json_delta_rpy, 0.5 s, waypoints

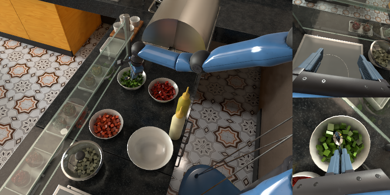R 698 -350 82, 19 -7 -98, 69 -69 19, 8. L 613 453 237, 71 0 -71, 0 -100 0, 94. Camera 348 414 999, 20 -56 -80, -94 -35 1

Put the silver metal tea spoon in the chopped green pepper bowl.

{"right": {"position": {"x": 1.9, "y": 0.7, "z": -10.0}}, "left": {"position": {"x": 0.8, "y": 0.2, "z": -0.7}}}
